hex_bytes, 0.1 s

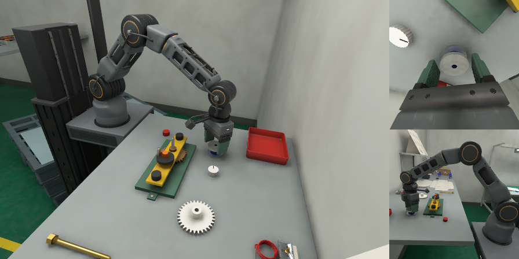R 96 438 614, -1 100 0, -50 0 87, 68. Base. Camera 482, 3 53 85, 100 -5 0

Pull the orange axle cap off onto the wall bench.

8B67EE75880A8168BDA7C800800800
